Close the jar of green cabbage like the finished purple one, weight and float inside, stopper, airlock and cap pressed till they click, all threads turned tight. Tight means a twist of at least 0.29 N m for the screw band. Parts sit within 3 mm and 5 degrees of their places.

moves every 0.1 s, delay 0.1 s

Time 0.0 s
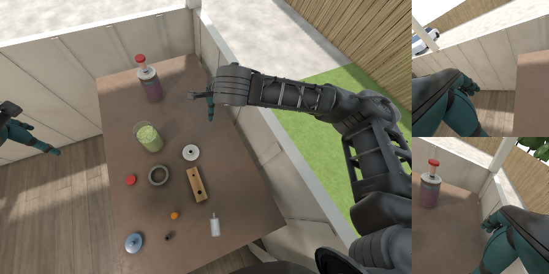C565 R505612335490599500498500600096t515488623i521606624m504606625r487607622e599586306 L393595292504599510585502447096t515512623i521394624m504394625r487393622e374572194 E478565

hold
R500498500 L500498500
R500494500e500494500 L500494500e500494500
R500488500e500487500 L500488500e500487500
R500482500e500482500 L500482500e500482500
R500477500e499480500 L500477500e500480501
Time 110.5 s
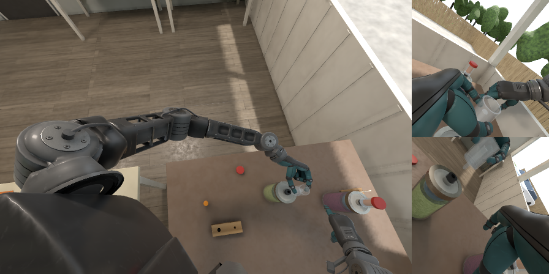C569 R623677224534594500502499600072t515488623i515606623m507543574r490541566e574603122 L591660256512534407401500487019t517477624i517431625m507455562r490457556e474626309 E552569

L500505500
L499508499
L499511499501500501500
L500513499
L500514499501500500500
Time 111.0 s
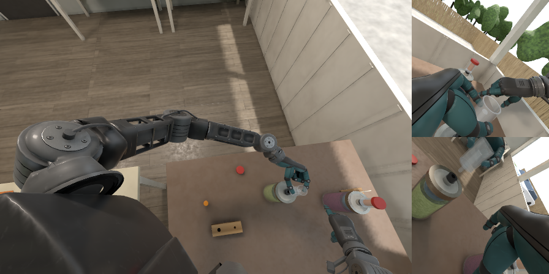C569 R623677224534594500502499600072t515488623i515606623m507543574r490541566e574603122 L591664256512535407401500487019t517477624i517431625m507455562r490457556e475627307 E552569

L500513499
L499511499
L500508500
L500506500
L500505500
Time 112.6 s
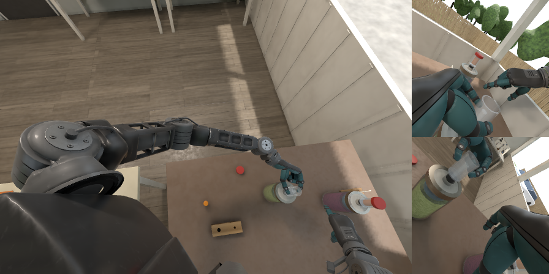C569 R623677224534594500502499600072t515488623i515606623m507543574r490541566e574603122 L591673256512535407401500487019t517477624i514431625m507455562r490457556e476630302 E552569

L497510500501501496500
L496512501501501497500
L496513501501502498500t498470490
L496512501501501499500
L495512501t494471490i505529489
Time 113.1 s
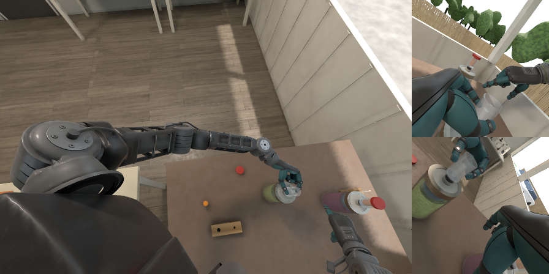C569 R620677226534594500502499600072t515488623i515606623m507543574r490541566e571602124 L587674258513535407401508489018t523476624i514431625m507455562r490457556e473631299 E552569

L495511501502500501500t496471490
hold
hold
hold
L496507500501499503500
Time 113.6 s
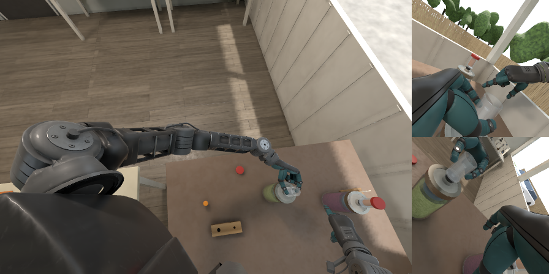C569 R620677226534594500502499600072t515488623i515606623m507543574r490541566e571602124 L587675258513535407401509490018t524476624i514431625m507455562r490457556e473631298 E552569

L497504500500498505500
L498501499500498506500e498496510
L499499499500498506500
hold
hold
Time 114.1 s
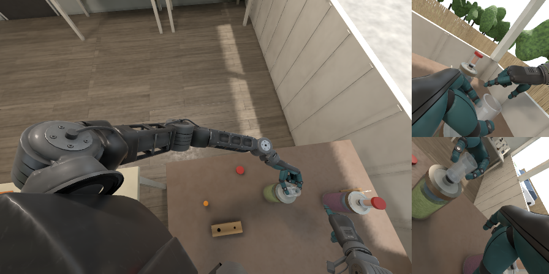C569 R623677224534594500502499600072t515488623i515606623m507543574r490541566e574603122 L591675255512536407401502488019t520476624i514430625m507455562r490457556e476630300 E552569

Lt501471490
hold
hold
hold
hold
hold
Lt502471490
hold
hold
hold
hold
Lt503471490
hold
hold
hold
hold
hold
hold
Lt504471490i505529490
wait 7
Lt504471490
hold
hold
hold
hold
Lt505471490
hold
hold
hold
hold
Lt503483496i501517496
Lt500498500i500502500
Lt500502500i500498500
Lt501504500i501496500
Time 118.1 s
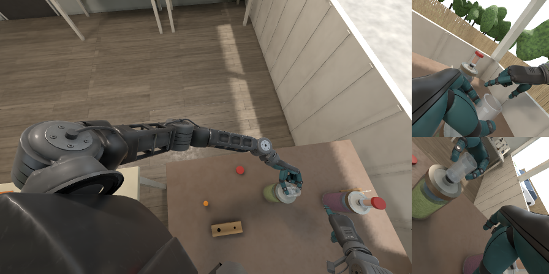C569 R623677224534594500502499600072t515488623i515606623m507543574r490541566e574603122 L590675255512536407401502488021t522478624i515429626m507455562r490457556e476630301 E552569

Lt499509500i500492500m500501502r500501502
Lt496507500i500492500m500501506r500501505
Lt495504500i500496500r500502506
Lt495501500m500500506r500502506
L500499502t497506500i500495500m500500506r500501505
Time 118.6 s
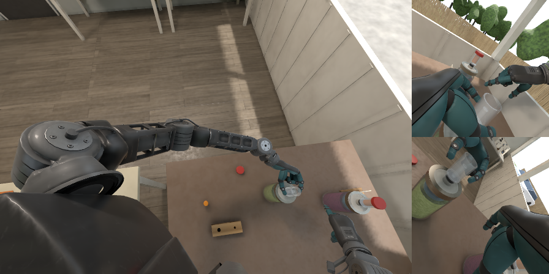C569 R623677224534594500502499600072t515488623i515606623m507543574r490541566e574603122 L590675255512536407401501488032t517486624i515420626m507456569r490459563e476630301 E552569

L500497506t498506500
L498495512m499500503
L496493518
L491491522503503500500m500500501
L483491524507507500500
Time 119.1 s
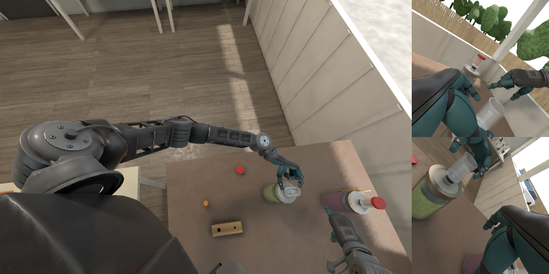C569 R623677224534594500502499600072t515488623i515606623m507543574r490541566e574603122 L588672262510538408401501489041t515491624i515415626m506457574r490460566e474628306 E552569

L474493524511510500500t500492500i500510500
L463495520515514499500t500494500i500504500e481483533
L457497515518518498500t501478497i502519497m500500498r500500498
L454498512520520498500t500497500i500504500m499500500r500500501
L454502506521520497500t500499500m500500501r500500501
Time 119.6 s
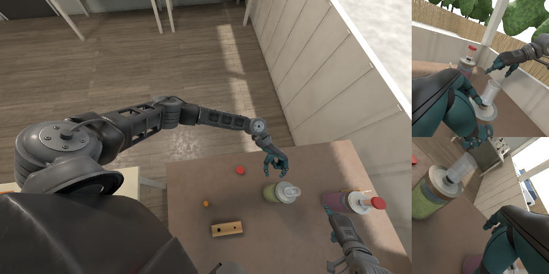C569 R623678224534594500502499600072t515488623i515606623m507543574r490541566e574603122 L571671272491559420401503513019t516477623i516429625m506457573r490460565e466622319 E552569

L455508498521520495500m500500501
L456514489520521494500
L458519480519521492500e487492510
L460523475518521490500e488495507
L461524474517520489500e488498504
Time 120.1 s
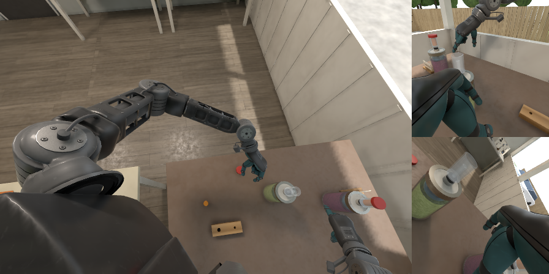C569 R623678224534594500502499600072t515488623i515606623m507543574r490541566e574603122 L544680268477588459415503553024t515480624i515425626m506457574r490460566e454615329 E552569

L460525473516520488500e487501502
L459525473516520486500e486502501
L459526473515520485500
L458527473513520484500
L458527474512520483500
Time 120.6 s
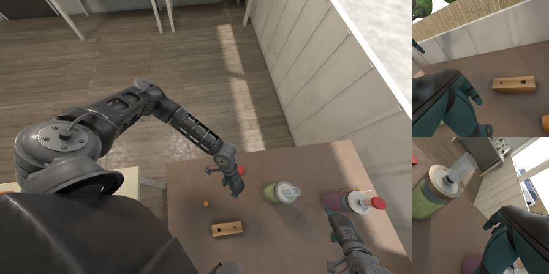C569 R623678224534594500502499600072t515488623i515606623m507543574r490541566e574603122 L525693256490599490439502579024t515480624i515425626m506457574r490460566e448616330 E552569

L458526475511520482500
L460525477510519482500
L465523479508517484500
L472518483506513487500
L481512489504509491500
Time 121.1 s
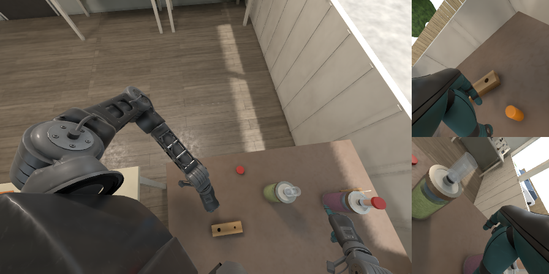C569 R623678224534594500502499600072t515488623i515606623m507543574r490541566e574603122 L505706244521598506470501595024t515480624i515425626m506457574r490460566e436621326 E552569

L488507494502506495500
L496503498
hold
L500500500
hold
hold
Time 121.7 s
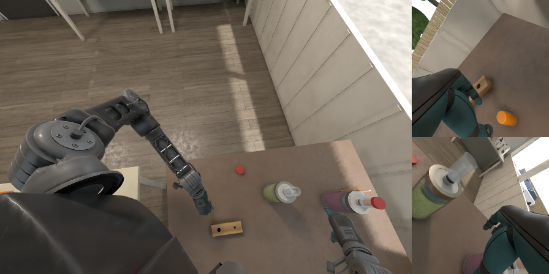C569 R623678224534594500502499600072t515488623i515606623m507543574r490541566e574603122 L501709242528596507477500597024t515480624i515425626m506457574r490460566e432623324 E552569

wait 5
L500503500
L499506500
L498510500
L498513500
L498516499
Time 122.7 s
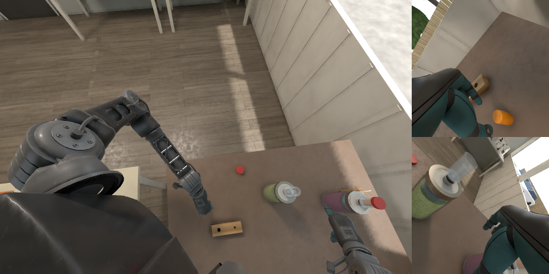C569 R623678224534594500502499600072t515488623i515606623m507543574r490541566e574603122 L500713242528596507477500597024t515480624i515425626m506457574r490460566e432624323 E552569

L498516499
L498515500
L499514500
L500511500
L501508500
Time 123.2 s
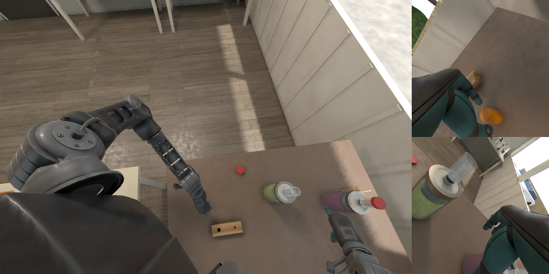C569 R623678224534594500502499600072t515488623i515606623m507543574r490541566e574603122 L499720242528596507477500597024t515480624i515425626m506457574r490460566e433626321 E552569

L500506501
L500504500
hold
hold
Lt500496500i500507499
hold
